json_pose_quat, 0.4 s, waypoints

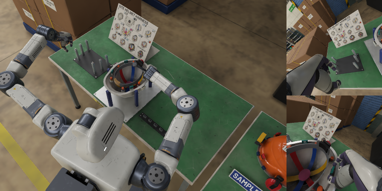R 671 140 958, -2 34 -94, 100 9 1, 17, tips 15 24 124, 15 70 125, 6 43 71, -10 40 60, -22 40 56. L 549 600 1094, 0 0 -100, -99 -13 0, 20, tips 15 -23 124, 15 -71 126, 6 -44 74, -10 -40 66, -22 -39 59. Base. Camera -155 -296 2113, 49 27 -83, 48 -88 0
{"right": {"position": [0.671, 0.140, 0.958], "rotation": [0.124, -0.665, -0.727, -0.121], "gripper": 0.017, "thumb": [0.015, 0.024, 0.124], "index": [0.015, 0.070, 0.125], "middle": [0.006, 0.043, 0.071], "ring": [-0.010, 0.040, 0.060], "little": [-0.022, 0.040, 0.056]}, "left": {"position": [0.549, 0.600, 1.094], "rotation": [0.001, -0.751, 0.660, -0.002], "gripper": 0.020, "thumb": [0.015, -0.023, 0.124], "index": [0.015, -0.071, 0.126], "middle": [0.006, -0.044, 0.074], "ring": [-0.010, -0.040, 0.066], "little": [-0.022, -0.039, 0.059]}, "base": [0.000, 0.000, 0.000]}

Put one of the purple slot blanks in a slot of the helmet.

{"right": {"position": [0.669, 0.130, 0.988], "rotation": [0.124, -0.662, -0.729, -0.121], "thumb": [0.016, 0.025, 0.124], "middle": [0.006, 0.043, 0.074], "ring": [-0.010, 0.040, 0.065], "little": [-0.021, 0.039, 0.058]}, "left": {"position": [0.550, 0.600, 1.094], "index": [0.016, -0.071, 0.126], "middle": [0.006, -0.043, 0.074]}}
